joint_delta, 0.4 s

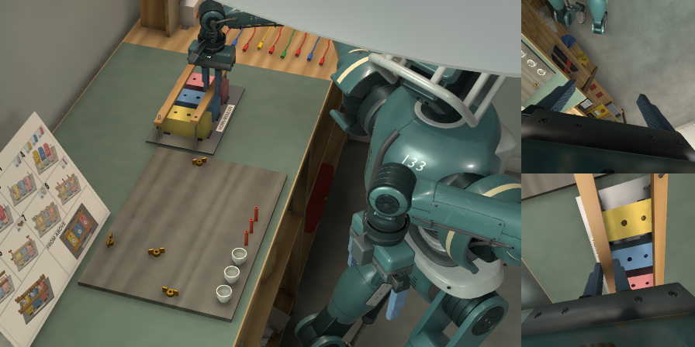R joints 85 111 -88 94 -88 88 -68, 236 -632 117, 0 1 -100, 77 -64 0, 19. L joints -10 129 39 116 -45 92 -136, 323 262 345, 0 0 -100, 0 100 0, 110. Torso joints 403. Base. Camera 879 947 1336, -34 -67 -66, -91 42 4

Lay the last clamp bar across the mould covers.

R489494488458500478462481 B500500500
